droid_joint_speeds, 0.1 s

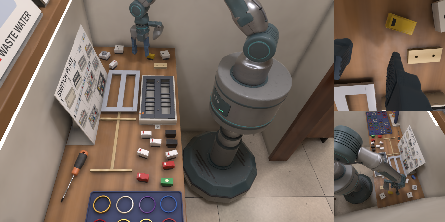R joints 48 39 102 -1 43 -96, 388 -398 924, -6 6 -100, -75 66 9, 52. Torso joints 226. Base. Camera 766 616 1731, -30 -57 -76, -91 42 4

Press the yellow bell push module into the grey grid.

[0.25, -0.04, 0.17, -0.04, -0.14, -0.21, 0.42, 0.000, 0.000, 0.000, 0.00]
